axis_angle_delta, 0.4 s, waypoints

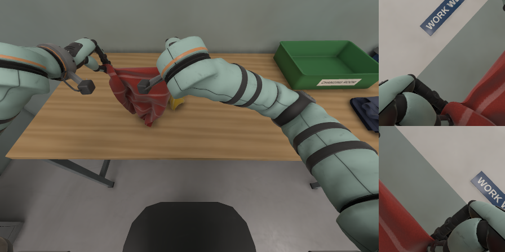R 503 42 298, 50 8 -86, 85 13 50, 0, tips 14 31 106, 18 42 106, 5 41 106. L 501 229 297, 50 -7 -87, -86 12 -50, 0, tips 14 -31 105, 19 -42 105, 5 -42 105. Base. Head 0 48. Camera 147 1 535, 55 0 -84, 0 -100 0

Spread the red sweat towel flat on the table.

right position: 0.7 -2.1 4.9; rotation: 0.08 -1.00 -0.05 6.4; thumb: 0.3 3.1 -1.5; index: -0.3 -1.9 -0.9; middle: 0.0 -1.0 -0.6
left position: 0.8 -1.4 4.9; rotation: -0.06 -1.00 0.06 6.4; thumb: 0.2 -3.1 -1.6; index: -0.4 1.9 -1.0; middle: -0.1 1.0 -0.6
base: 0.0 0.0 0.0
head: -0.1 0.0
